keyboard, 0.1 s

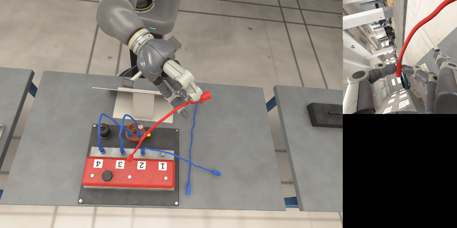R 107 430 237, 71 22 -67, 6 93 37, 10, tips 0 -20 157, 30 94 177, 0 13 160, -30 94 176. Base. Camera 1055, 10 90 42, 99 -11 0

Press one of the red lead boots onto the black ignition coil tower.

> a25 f10 s4 k4 j3 x10
